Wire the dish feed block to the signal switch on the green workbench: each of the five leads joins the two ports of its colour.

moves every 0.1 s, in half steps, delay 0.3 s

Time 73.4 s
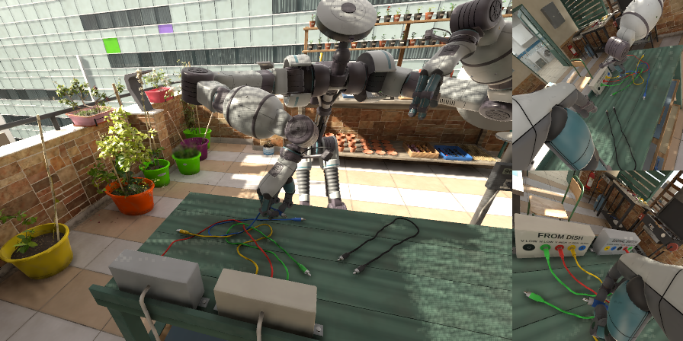C528 R511611384509600501409509460000t523545632i528570635m509555579e448531471 L623544420501600500577500564119t522514652i530370654m506370654e730556469

R457544463499564498500e532524461
R464554465499560498500e534526462
R471556470499552498500
R480546475499538498500
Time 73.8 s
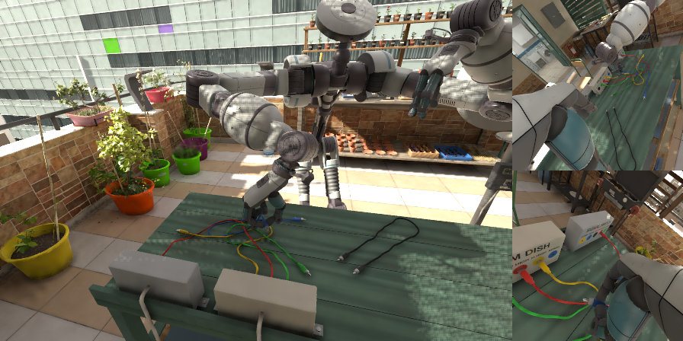C528 R502617377512599497401512506000t523545632i528570635m509555579e453533464 L623544420501600500577500564119t522514652i530370654m506370654e730556469

R488536486500522500500
R495516494498510501500
Rt506522488i504478485
hold
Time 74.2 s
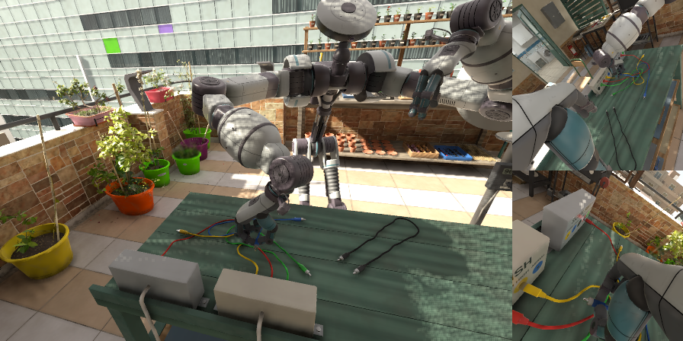C528 R497627371512599494407514533000t523545632i528570635m509555579e458539458 L623544420501600500577499564119t522514652i530370654m506370654e730556469

hold
hold
R490504485
R478506466
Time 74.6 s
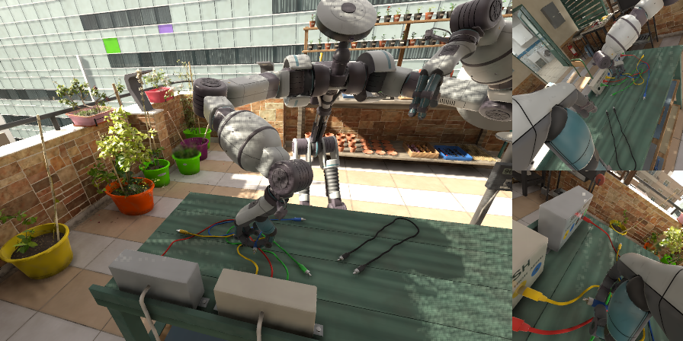C528 R497627371512599493407514535000t524545632i528570635m509555579e459539458 L623544420501600500577500564119t522514652i530370654m506370654e730556469

R463512440500502500500
R455516422498504501500
R463516421
R476510433
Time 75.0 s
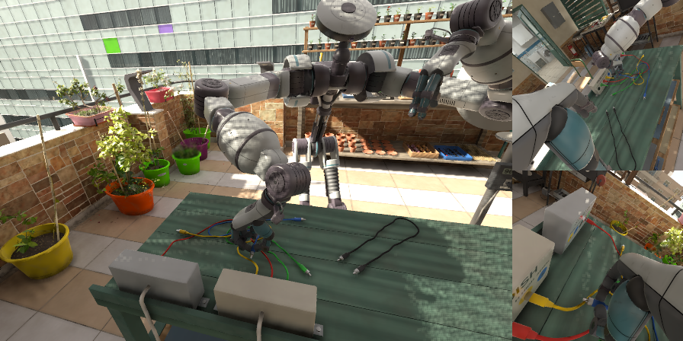C528 R493628365512599493407514535000t524545632i528570635m509555579e461540456 L623544420501600500577500564119t522514652i530370654m506370654e730556469

R489504457
R494500478
hold
R499500498
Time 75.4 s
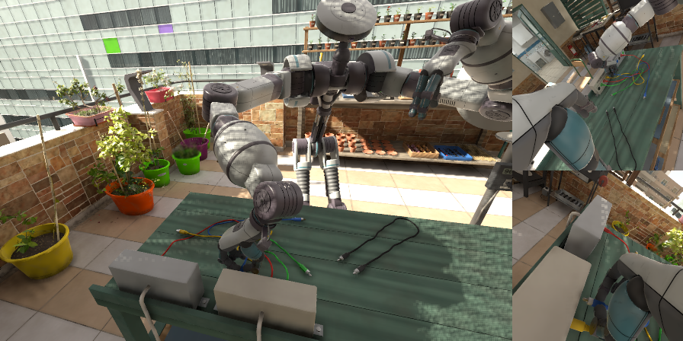C528 R487631351512599493408513536000t524545632i528570635m509555579e469543449 L623544420501600500577499564119t522514652i530370654m506370654e730556469

hold
hold
hold
R498498494
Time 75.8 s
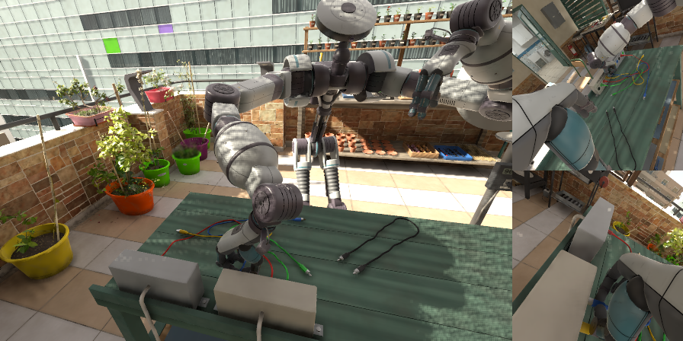C528 R487631351511599492408513536000t524545632i528570635m509555579e470543449 L623544420501600500577500564119t522514652i530370654m506370654e730556469

R495498488
R497498484500502500500
R497500484t507522488
R497500481
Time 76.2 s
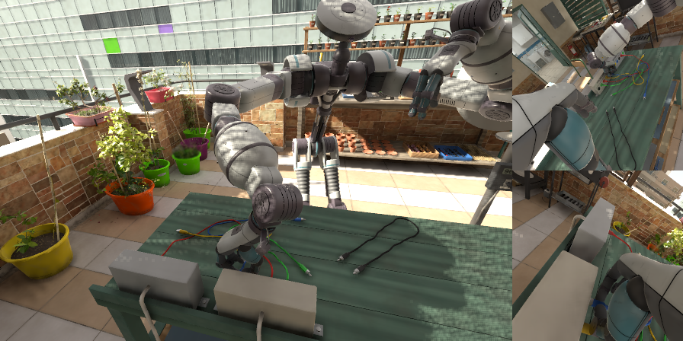C528 R487631350511599492408513536000t523545632i528570635m509555579e471543448 L623544420501600500577500564119t522514652i530370654m506370654e730556469

R499500477
R500500473
R500500470t505522487i504478485
R502502475
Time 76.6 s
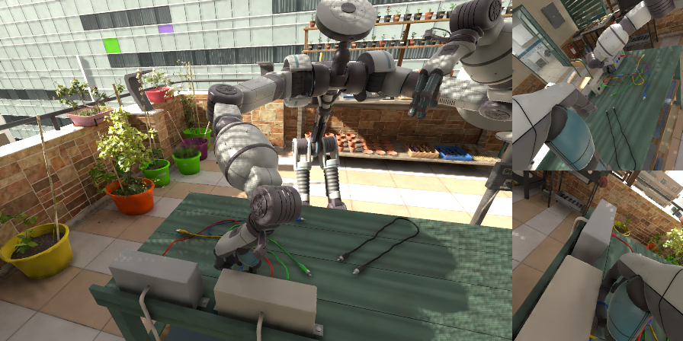C528 R486631348511599492408513537000t523545632i528570635m509555579e473544447 L623544421501600500577500564119t522514652i530370654m506370654e730556469

hold
hold
hold
R500502494
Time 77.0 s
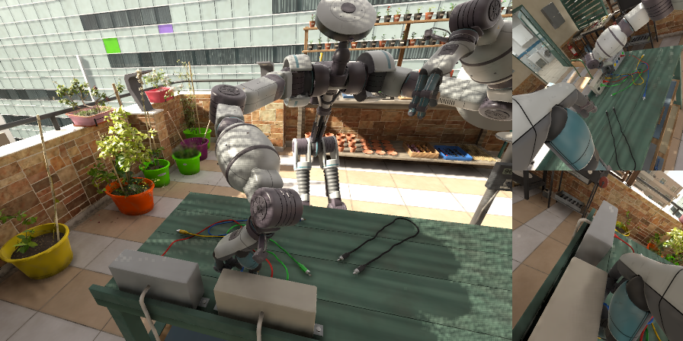C528 R486631346511599492408513538000t520546631i527570635m509555579e474544446 L623544421501600500577500564119t522514652i530370654m506370654e730556469

R500502506
R500502506
hold
R501500502
hold
